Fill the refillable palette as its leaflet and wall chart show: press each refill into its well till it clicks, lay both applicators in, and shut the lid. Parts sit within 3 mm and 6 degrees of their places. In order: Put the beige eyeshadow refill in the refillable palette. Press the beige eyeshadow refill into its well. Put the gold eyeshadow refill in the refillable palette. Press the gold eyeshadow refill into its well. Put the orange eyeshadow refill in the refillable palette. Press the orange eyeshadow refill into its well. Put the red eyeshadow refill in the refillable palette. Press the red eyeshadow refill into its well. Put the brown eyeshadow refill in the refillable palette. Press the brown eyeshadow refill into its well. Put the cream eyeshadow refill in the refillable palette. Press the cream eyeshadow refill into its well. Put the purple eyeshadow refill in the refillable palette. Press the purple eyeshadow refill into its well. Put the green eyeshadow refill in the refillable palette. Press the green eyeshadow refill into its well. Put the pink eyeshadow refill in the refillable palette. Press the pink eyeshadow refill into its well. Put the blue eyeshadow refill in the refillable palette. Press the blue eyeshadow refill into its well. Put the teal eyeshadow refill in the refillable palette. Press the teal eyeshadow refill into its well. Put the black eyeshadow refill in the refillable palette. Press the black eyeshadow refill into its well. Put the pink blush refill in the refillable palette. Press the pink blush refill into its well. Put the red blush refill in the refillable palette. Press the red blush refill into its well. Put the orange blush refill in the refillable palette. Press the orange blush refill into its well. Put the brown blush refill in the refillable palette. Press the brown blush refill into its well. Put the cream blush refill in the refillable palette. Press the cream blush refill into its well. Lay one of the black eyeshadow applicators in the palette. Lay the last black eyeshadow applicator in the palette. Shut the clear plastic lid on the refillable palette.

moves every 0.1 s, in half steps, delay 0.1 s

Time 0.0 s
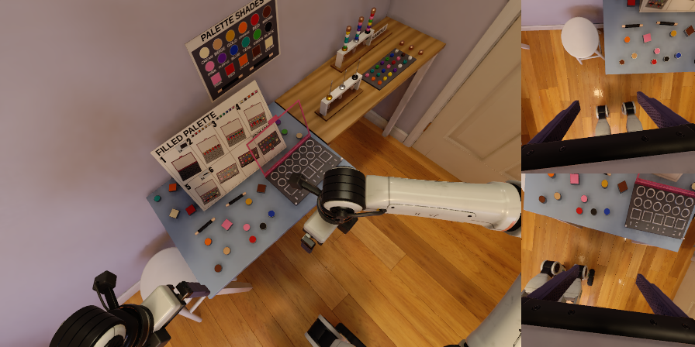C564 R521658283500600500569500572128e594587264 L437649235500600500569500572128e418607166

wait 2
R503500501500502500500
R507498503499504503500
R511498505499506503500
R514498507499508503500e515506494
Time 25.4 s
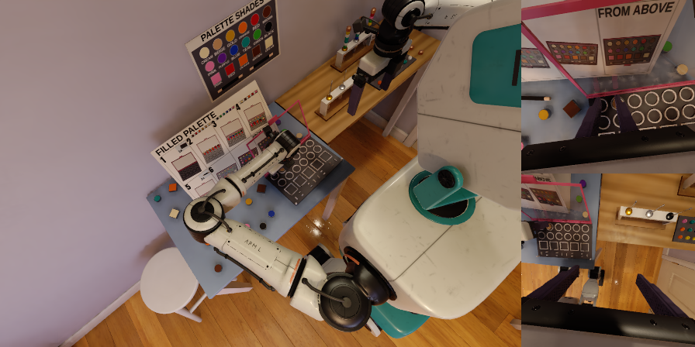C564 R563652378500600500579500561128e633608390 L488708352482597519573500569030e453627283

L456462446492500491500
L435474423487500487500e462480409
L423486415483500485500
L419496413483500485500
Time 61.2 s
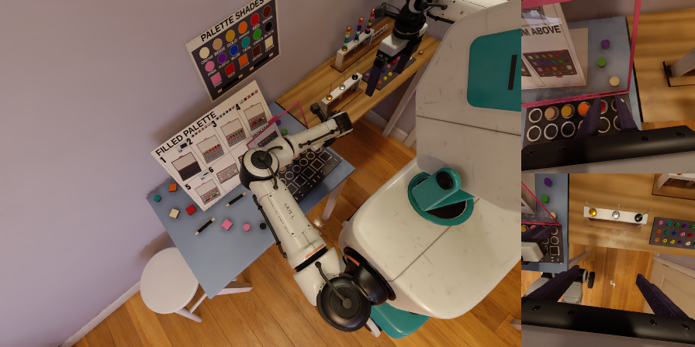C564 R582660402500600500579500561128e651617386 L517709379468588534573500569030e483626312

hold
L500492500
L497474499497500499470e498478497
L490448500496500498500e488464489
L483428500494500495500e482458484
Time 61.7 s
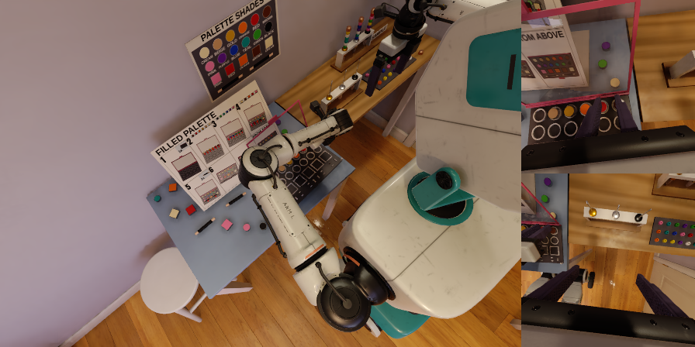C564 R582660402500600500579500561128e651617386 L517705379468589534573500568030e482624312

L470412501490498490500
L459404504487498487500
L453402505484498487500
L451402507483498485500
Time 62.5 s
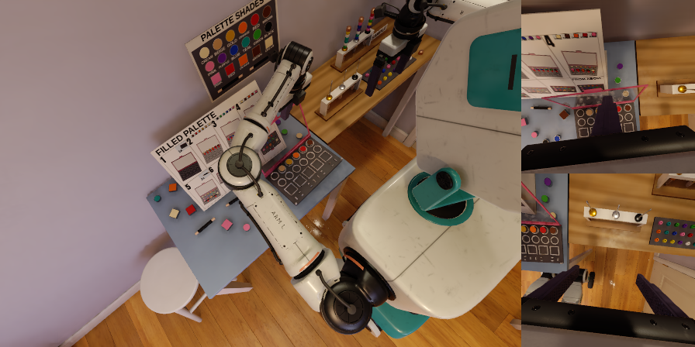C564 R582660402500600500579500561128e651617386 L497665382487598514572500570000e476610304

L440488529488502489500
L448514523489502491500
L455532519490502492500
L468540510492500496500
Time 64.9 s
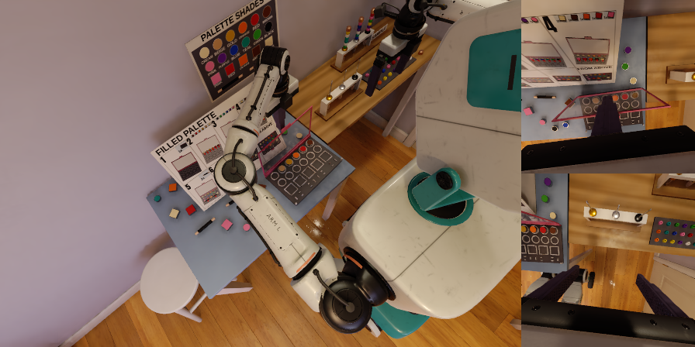C564 R582660402500600500579500561128e651617386 L494670375500600500573500569000e473614303

L491496508
hold
hold
R477510499501502502460 L484492484
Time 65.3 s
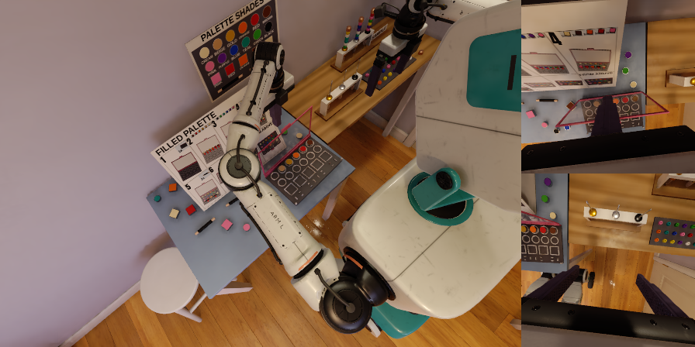C564 R582660402500600500579500561128e651617386 L492669377500600500573500568000e475613305

R451522499502502503460 L468482464
R421532498500502500460 L456472438
R401540497498504497460 L450468416499502498500
R391544499496506498460 L457472398499504498500e429488410
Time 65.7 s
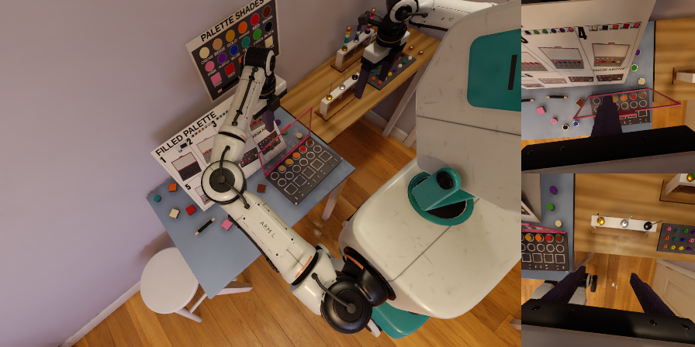C564 R569665402500600500580500560090e644616389 L485665367499600500573500568000e467612297

R389544501496506498460 L469484388499504498500e434492402
R389546501496504498460 L479502384499504498500
R389548503493504497500 L482518384497506499500
R393556510492502496500 L480532385497506499500
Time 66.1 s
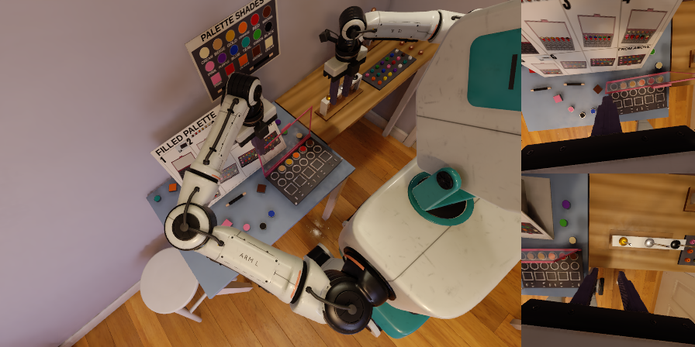C564 R545675402503600496582500557045e620616394 L479663342500600501575499566000e452611276

R400562513492496496500 L479538388497504499500
R407568495495490496500 L481542390497504499500
R415574475496486498500 L479544391497504499500
R427576460497484499500e423532475 L480544395497504499500
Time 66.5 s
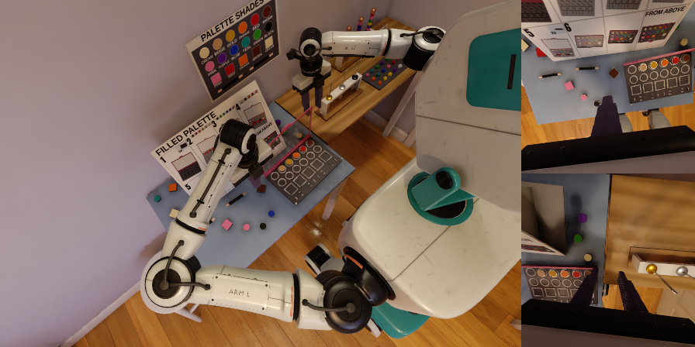C564 R522691400508599489579500561045e589625390 L473673315499600501578500563000e444619247

R441574453500484500500 L482542403497504499500e501522395
R465560459501488502500 L487532424499504498500
R484544472501492502500 L491520448
R497524488 L495510475
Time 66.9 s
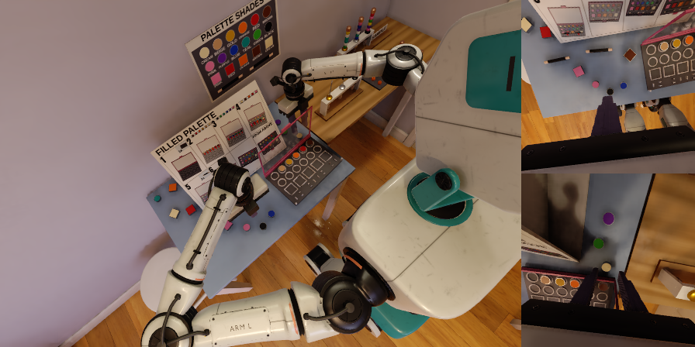C564 R513704392510599490574500568045e581629387 L471679299500600501579499561000e444623231

hold
L500500500
hold
R500502500 Le499492503
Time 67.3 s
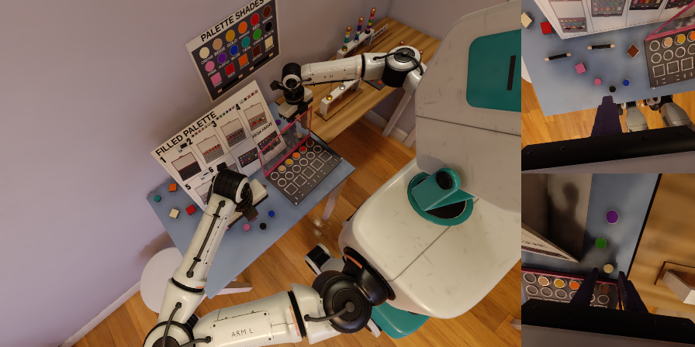C564 R513706391510599490573500568045e581631387 L470680297500600501579500561000e445624227

R500514500
R500526500
R502530499
R502522499
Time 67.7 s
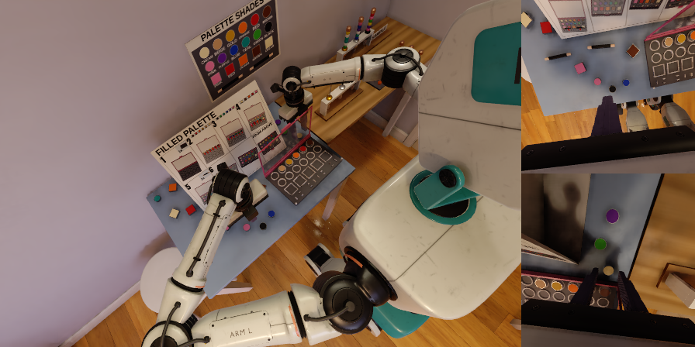C564 R513709391510599490573500568045e580631387 L470680297500600500579500561000e445623227

R502516499
R500510500
R500506500
hold
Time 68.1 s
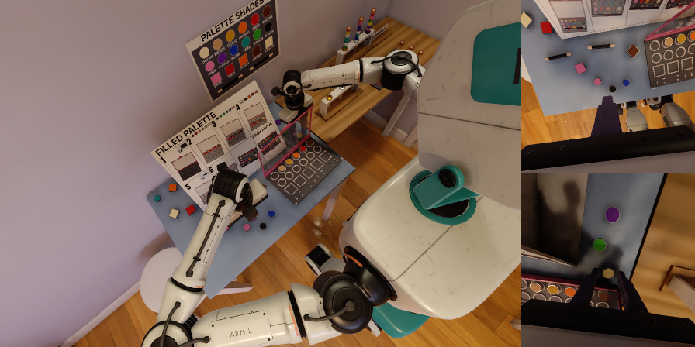C564 R513713391510599490573500568045e580633387 L470680297500600500579500561000e445623227

hold
R500500500500500500476
hold
hold
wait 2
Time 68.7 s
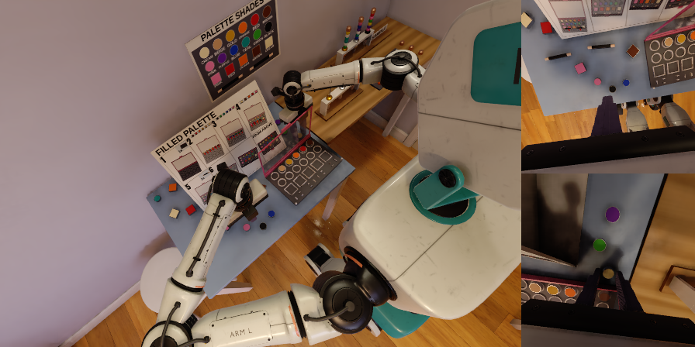C564 R513713391509599490573500568025e580633387 L470680297500600500579500561000e445623227

hold
R500498500500500500495
hold
R500500500
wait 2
R498486501
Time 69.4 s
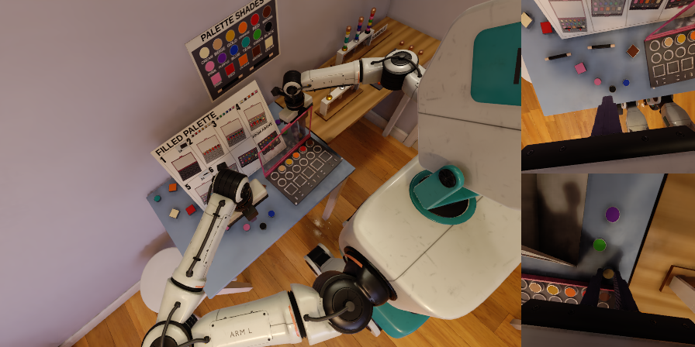C564 R513713391509599490573500568025e580633387 L470680297500600500579500561000e445623227

R497468502500502500500
R487442506497516499500
R480422506497532499500
R475404502499552498500
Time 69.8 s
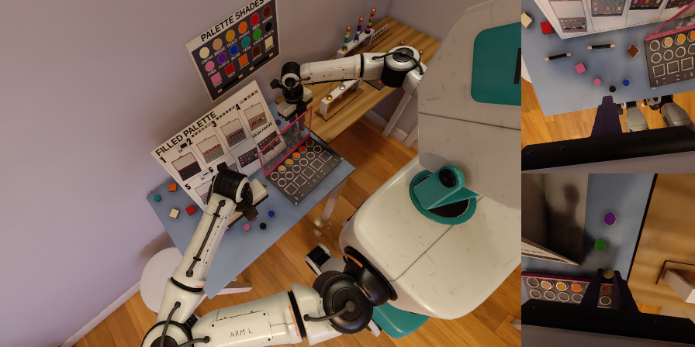C564 R511703392509599488579501562025e580630386 L470680297500600500579500561000e445623227

R473392496498568497500
R473388492496576498500
R475392488497578499500
R484398480497578499500
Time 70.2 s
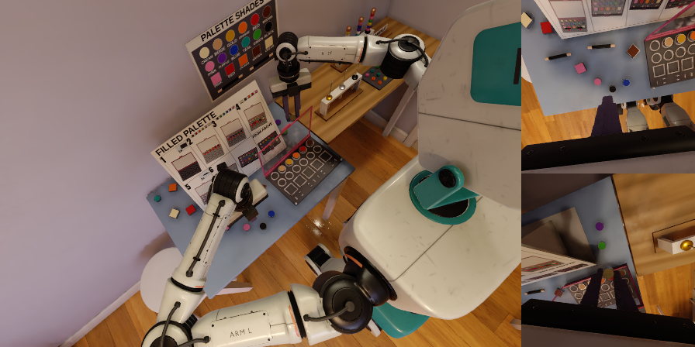C564 R506680391503599484599500515025e577620384 L470680297500600500579500561000e445623227

R494406470496578501500
R510424454498578501500
R527444436498578501500e566456518
R532470420498578501500
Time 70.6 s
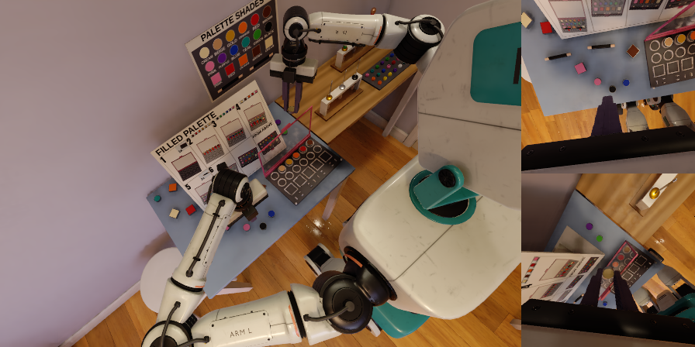C564 R506661383492598485590501457025e583610385 L470680297500600500579500561000e445623227

R528496413497578499500
R514524418497580499500
R495546426497580499500
R475564442499578498500
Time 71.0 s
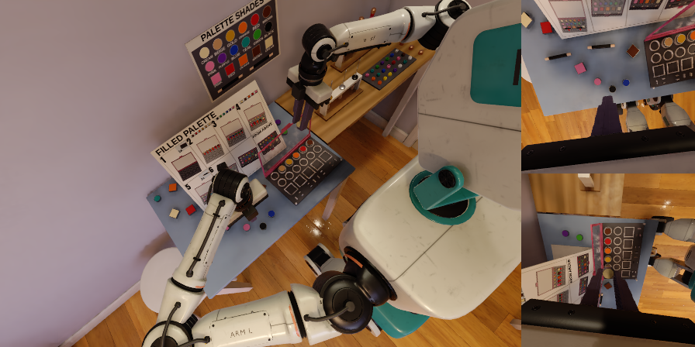C564 R511662365484598492550501414025e594603388 L470680297500600500579500561000e445623227

R460576455499578498500
R453582459499580498500e435498472
R452582462499580498500
R449582464500580500500
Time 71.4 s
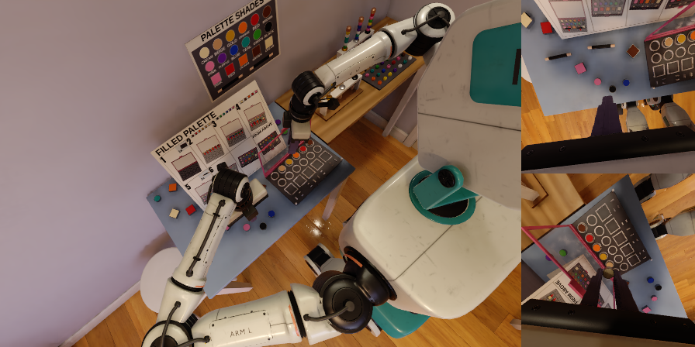C564 R502679355484599501493500400025e584602383 L470680297500600500579500561000e445623227

R449586467500578500500
R446586474499574498500
R447582483499566498500
R458568492500546500500
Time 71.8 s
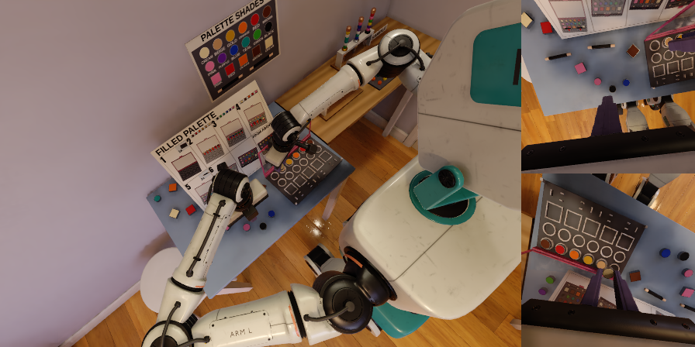C564 R491697348489599508440500420025e566608373 L470680297500600500579500561000e445623227

R474550498501526502500
R488526501
hold
hold
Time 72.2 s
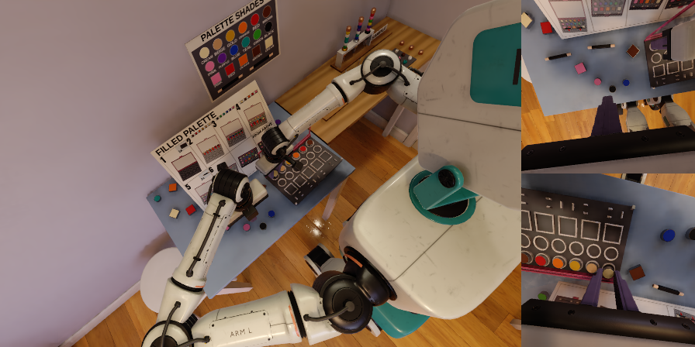C564 R486707347491599511427500431025e558615367 L470680297500600500579500561000e445623227

hold
R498504501500502500500
R498510501
R498512501
R500510500
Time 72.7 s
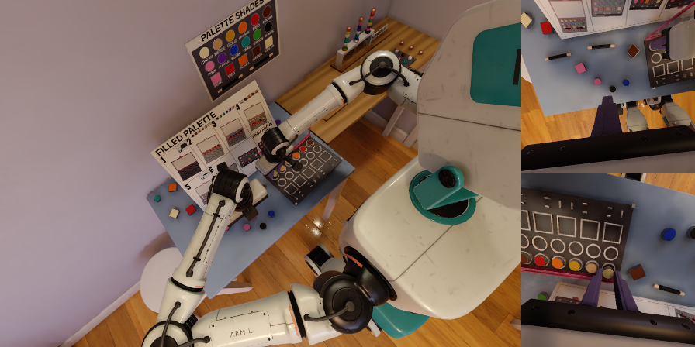C564 R486707347491599511427500432025e558616367 L470680297500600500579500561000e445623227

R500506500
R500504500500500500514
R500502500500500500505
hold
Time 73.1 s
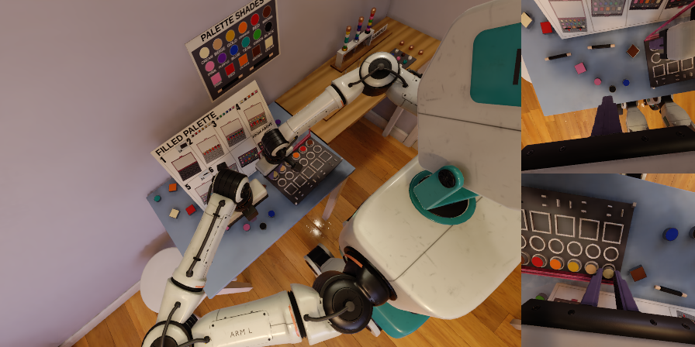C564 R486709347491599511427500432025e557617367 L470680297500600500579500561000e445623227

hold
hold
hold
hold
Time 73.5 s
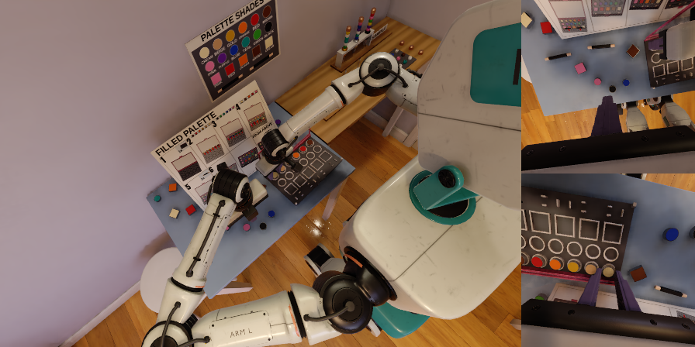C564 R486709347491599511427500432030e557617367 L470680297500600500579500561000e445623227

R500496500
R501492502
R507492514
R512496525
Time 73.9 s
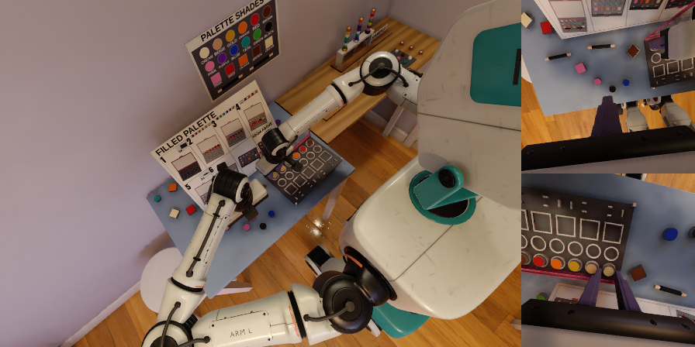C564 R486708348491599511427500432030e558616367 L470680297500600500579500561000e445623227

R510502525
R506508515
R503512508
R502512503
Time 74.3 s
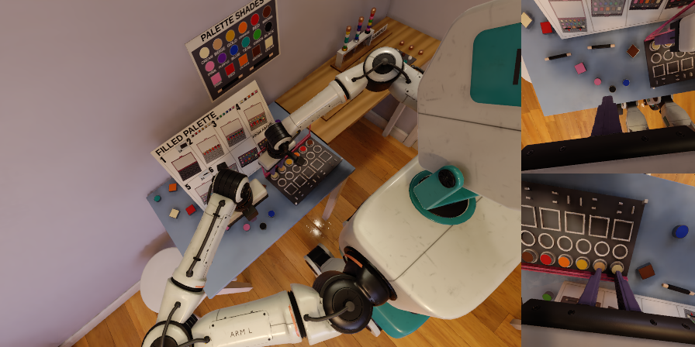C564 R488709352490599511427500432030e560616370 L470680297500600500579500561000e445623227

R500508500
hold
hold
R500490500
R502474499500500500514
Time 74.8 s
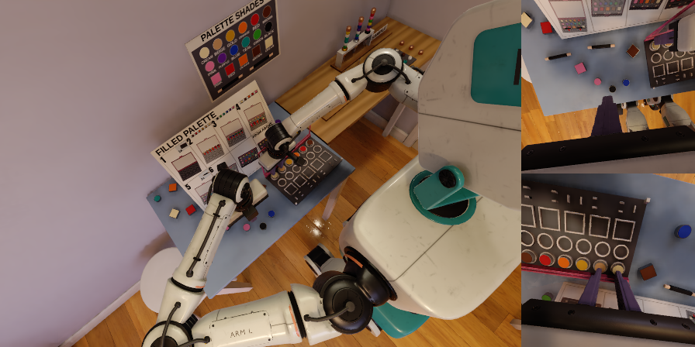C564 R488710353490599511427500432030e560617370 L470680297500600500579500561000e445623227

R507462500
R514458500501498502500
R528446502502498503500
R544428508505496504500
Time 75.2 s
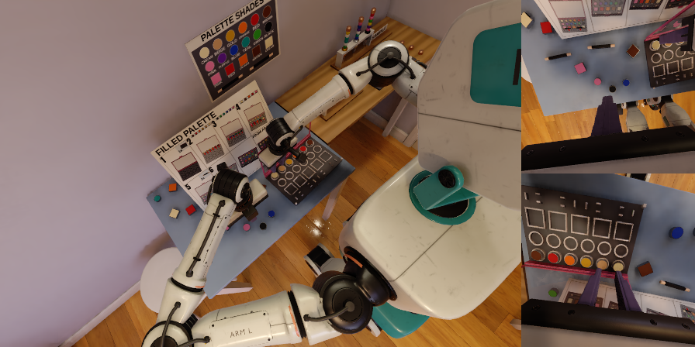C564 R489703352490599511427500432040e563612372 L470680297500600500579500561000e445623227

R553412522505492504500
R556404529506488505500e577434525
R556402539506486505500e586438524
R553400546506486505500
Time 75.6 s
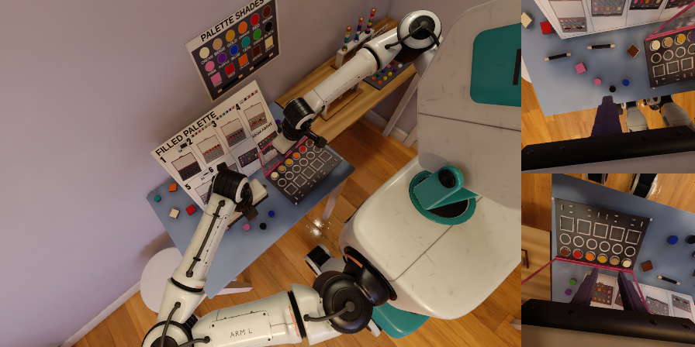C564 R500684357485598514431500428044e576599377 L470680297500600500579500561000e445623227

R545404559505484504500
R533414570505482504500
R514438585503480505500
R497470594502482503500
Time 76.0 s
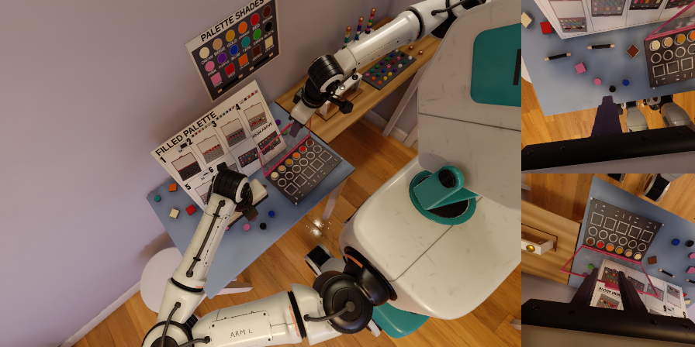C564 R510664369478596516441500420044e595591382 L470680297500600500579500561000e445623227

R478514595502484503500
R466552589504484502500
R464578578505484504500
R466594567503484505500
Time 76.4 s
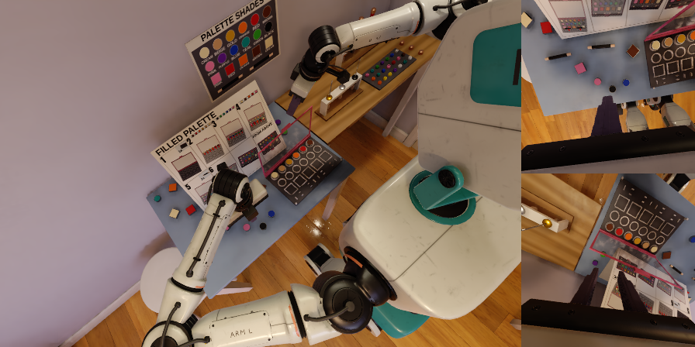C564 R506665389473595514452500412044e599599387 L470680297500600500579500561000e445623227

R467602561503484508500e484560516
R467604559503484508500
R468600553505484507500
R469594547505486507500
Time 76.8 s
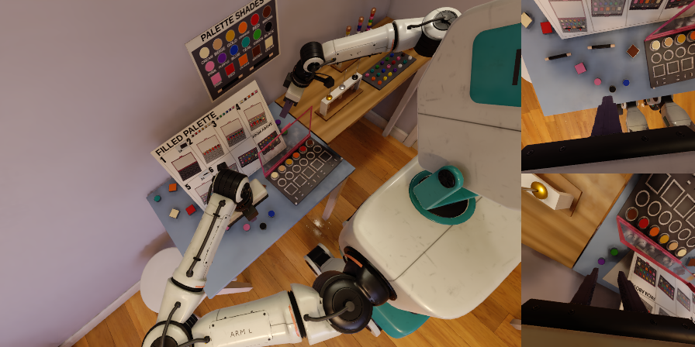C564 R499686403468594512463499407044e595612390 L470680297500600500579500561000e445623227

R474576532503490505500
R481554518
R490526507501498502500
R497508502
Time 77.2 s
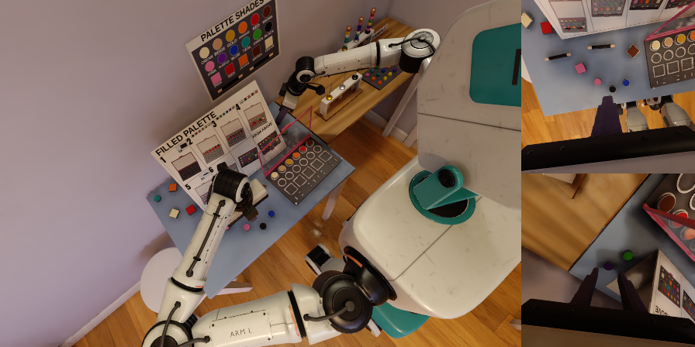C564 R493703411465593511470500404044e590623391 L470680297500600500579500561000e445623227

hold
hold
R490518500
R481532501
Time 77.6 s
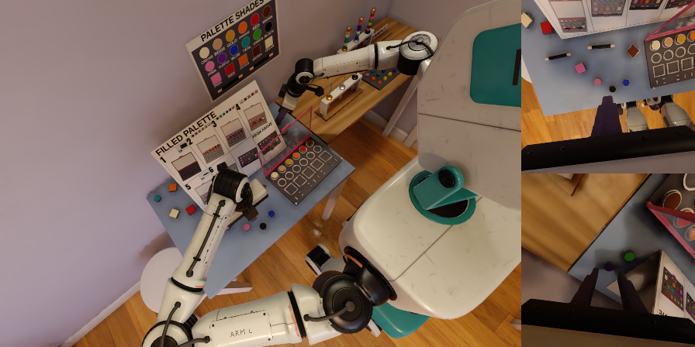C564 R493704411464593511471500404044e589624390 L470680297500600500579500561000e445623227

R482536502
R488528503
R492518503
R494512502
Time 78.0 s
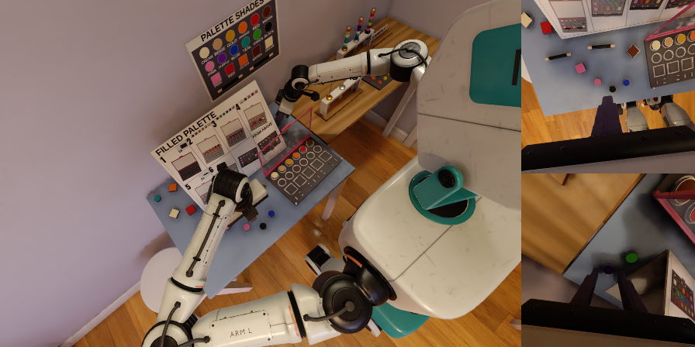C564 R490710412465593511471500404044e585629389 L470680297500600500579500561000e445623227

hold
hold
R500500500500502500477
R500500500
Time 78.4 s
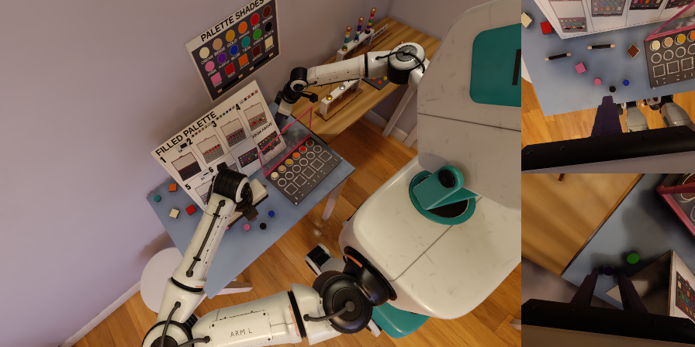C564 R489712412464593511471500404044e584630388 L470680297500600500579500561000e445623227

hold
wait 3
R500500500500500500495
hold
hold
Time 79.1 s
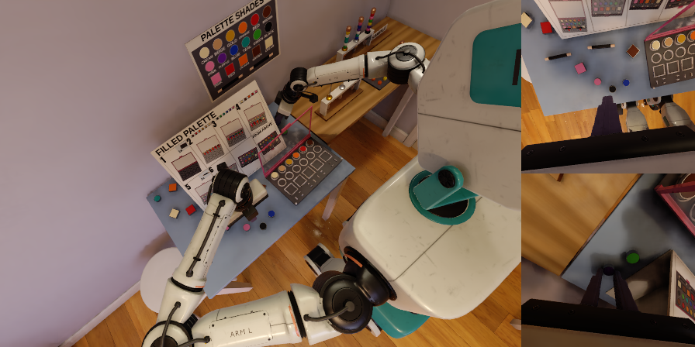C564 R489712412465593511470500405025e584630388 L470680297500600500579500561000e445623227

R506486498
R511470495500498500500
R517448486500496500500
R522430473500496500500
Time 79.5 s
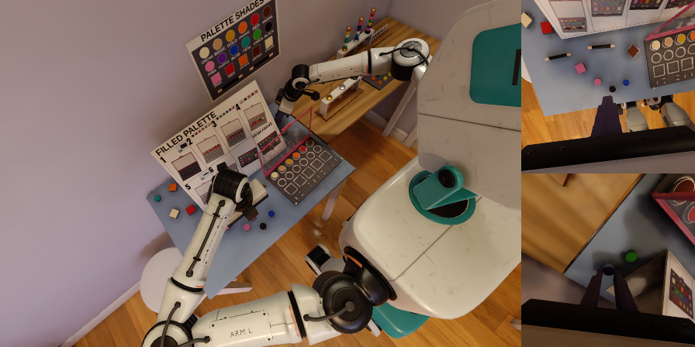C564 R491708411464593511471500404025e586628389 L470680297500600500579500561000e445623227

R525412461499492498500e536442507
R525404451498488497500e533438502
R525400444498488497500
R524400443499488498500
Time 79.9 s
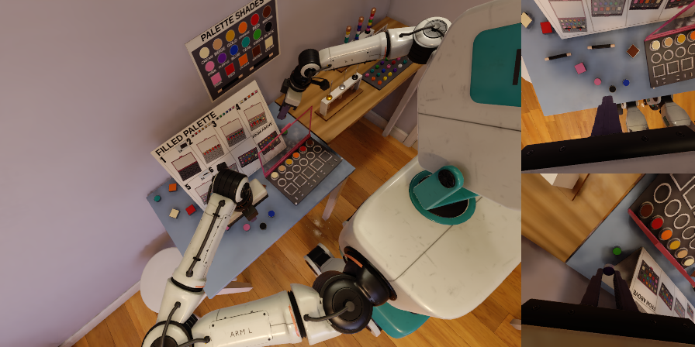C564 R496688402464593509477501403025e594616391 L470680297500600500579500561000e445623227

R525400441499488498500
R527402440498486497500
R531412435498486497500
R535430430498488497500
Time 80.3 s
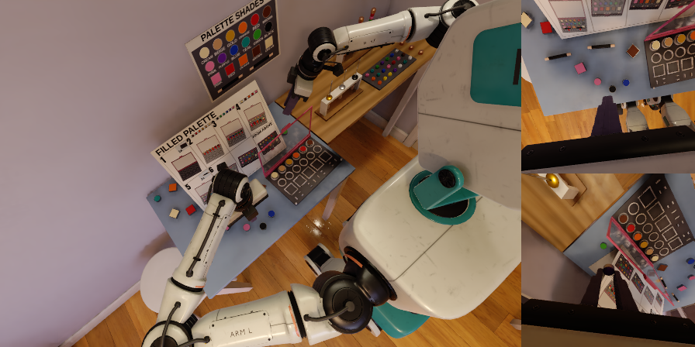C564 R502667389464593505487501401025e600605390 L470680297500600500579500561000e445623227

R539462422499488498500
R538498414500486500500e529484497
R525538413499484503500e513500501
R507568418498484501500e492516506
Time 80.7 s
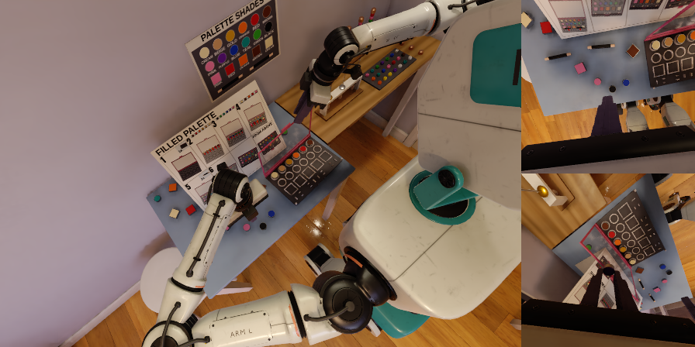C564 R510661372464593503496501400025e607599389 L470680297500600500579500561000e445623227

R488588429498484501500e466528506
R473596439498482501500e450536505
R464598444498482501500e441542502
R461600449498482501500e435546496
